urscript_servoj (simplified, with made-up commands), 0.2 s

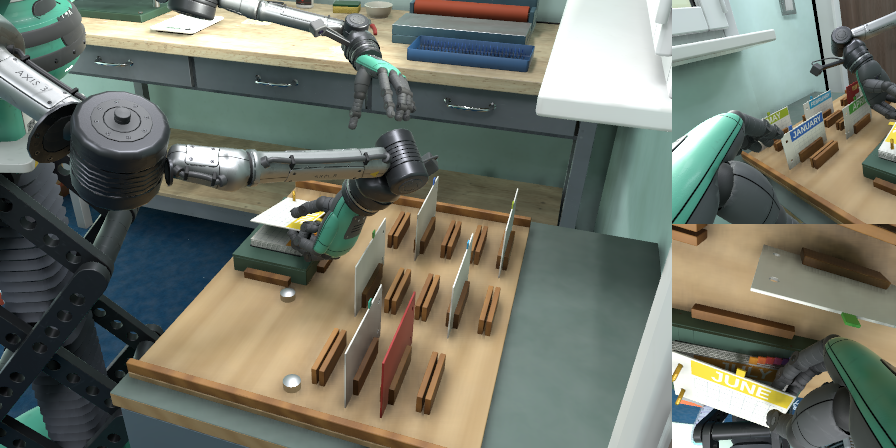R joints 62 32 -66 56 98 -106 73, 437 -153 88, -72 65 -22, 2 -30 -95, 14, tips 15 33 124, 23 62 125, 6 62 125, -10 41 60, -22 39 54. L joints 62 39 -67 57 141 -60 -64, 573 129 137, -14 -61 -78, -55 71 -45, 96, tips 15 12 123, 21 -106 124, 4 -106 125, -13 -107 122, -28 -104 102. Torso joints 324. Base. Camera 446 -974 580, 5 86 -52, 100 -6 0
right: servoj([1.0785, 0.5506, -1.1558, 0.9843, 1.7053, -1.8522, 1.2684])
right: rq_move(218)
right: set_thumb([0.015, 0.033, 0.124])
right: set_index([0.023, 0.062, 0.125])
right: set_middle([0.006, 0.062, 0.125])
right: set_ring([-0.010, 0.041, 0.060])
right: set_little([-0.022, 0.039, 0.054])
left: servoj([1.0797, 0.6779, -1.1738, 0.9897, 2.4669, -1.0409, -1.1096])
left: rq_move(0)
left: set_thumb([0.015, 0.012, 0.123])
left: set_index([0.021, -0.106, 0.124])
left: set_middle([0.004, -0.106, 0.125])
left: set_ring([-0.013, -0.107, 0.122])
left: set_little([-0.028, -0.104, 0.102])
set_torso([0.324])
set_base([0.000, 0.000, 0.0000])

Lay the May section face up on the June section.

right: servoj([1.0782, 0.5547, -1.1557, 0.9920, 1.7039, -1.8503, 1.2717])
right: rq_move(217)
right: set_thumb([0.014, 0.033, 0.124])
right: set_ring([-0.010, 0.041, 0.065])
right: set_little([-0.021, 0.039, 0.058])
